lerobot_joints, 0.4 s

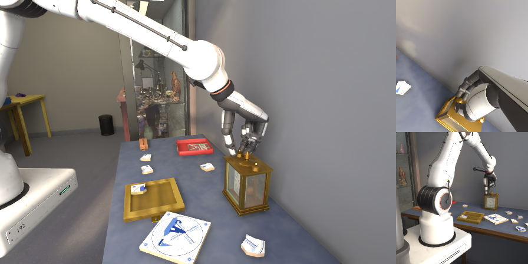R joints -8 24 92 12 35 -40, 732 158 156, -2 1 -100, 91 41 -1, 14, tips 21 49 176, 34 83 178, 9 84 178, -14 57 86, -30 57 78. Torso joints 508. Base. Camera 627 -439 398, -4 95 -30, 100 4 -1
{"j1.pos": -8.1, "j2.pos": 24.4, "j3.pos": 91.7, "j4.pos": 11.7, "j5.pos": 35.2, "j6.pos": -40.0, "grip.pos": 10, "thumb_x.pos": 21.3, "thumb_y.pos": 48.5, "thumb_z.pos": 176.3, "index_x.pos": 33.7, "index_y.pos": 83.4, "index_z.pos": 178.2, "middle_x.pos": 9.4, "middle_y.pos": 84.2, "middle_z.pos": 177.7, "ring_x.pos": -13.6, "ring_y.pos": 56.9, "ring_z.pos": 86.4, "little_x.pos": -29.7, "little_y.pos": 57.5, "little_z.pos": 78.0, "t1.pos": 507.6, "forward.pos": 0.0, "left.pos": 0.0, "turn_left.pos": 0.0}

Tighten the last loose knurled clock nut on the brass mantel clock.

{"j1.pos": -13.0, "j2.pos": 22.5, "j3.pos": 94.4, "j4.pos": -18.6, "j5.pos": 31.3, "j6.pos": 7.7, "grip.pos": 0, "thumb_x.pos": 22.0, "thumb_y.pos": 56.5, "thumb_z.pos": 174.3, "index_x.pos": 32.7, "index_y.pos": 78.6, "index_z.pos": 176.8, "middle_x.pos": 9.1, "middle_y.pos": 79.2, "middle_z.pos": 175.7, "ring_x.pos": -14.0, "ring_y.pos": 58.4, "ring_z.pos": 80.9, "little_x.pos": -30.3, "little_y.pos": 58.7, "little_z.pos": 73.0, "t1.pos": 507.6, "forward.pos": 0.0, "left.pos": 0.0, "turn_left.pos": 0.0}
